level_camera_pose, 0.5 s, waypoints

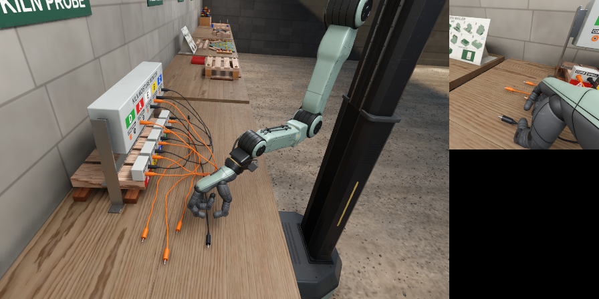R -10 572 513, 1 88 -48, -100 -1 -4, 9, tips 22 36 129, 23 77 130, 8 52 90, -13 48 79. Base. Camera 622, 3 53 85, 100 -6 0
R498643378501588452400499496009t500500500i500500500m500500500r500500500 B500500500

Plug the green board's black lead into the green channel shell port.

R498653369501587451400500497009t500499500r500499500
